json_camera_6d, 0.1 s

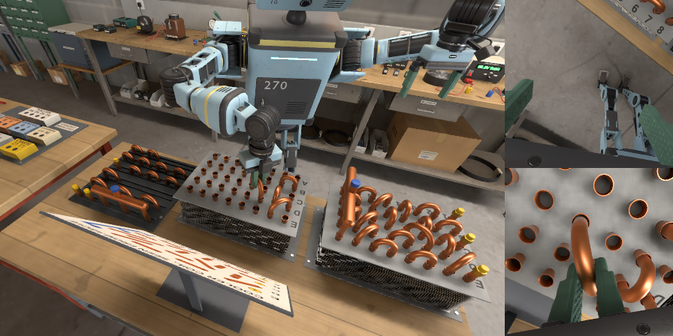R 18 44 705, -4 74 67, 90 -26 34, 14. L 495 -217 664, -4 74 68, -100 -1 -6, 110. Base. Camera 705, 5 -74 -67
{"right": {"position": [0.018, 0.044, 0.705], "rotation": [-0.426, -0.619, 0.659, 0.904, -0.258, 0.342], "gripper": 0.014}, "left": {"position": [0.495, -0.217, 0.664], "rotation": [0.038, 0.677, -0.735, -0.998, -0.007, -0.057], "gripper": 0.110}, "base": [0.000, 0.000, 0.000]}

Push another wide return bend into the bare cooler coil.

{"right": {"position": [0.018, 0.049, 0.709], "rotation": [-0.427, -0.619, 0.659, 0.903, -0.258, 0.343], "gripper": 0.000}, "left": {"position": [0.495, -0.217, 0.664], "rotation": [0.038, 0.677, -0.735, -0.998, -0.007, -0.057], "gripper": 0.110}, "base": [0.000, 0.000, 0.000]}
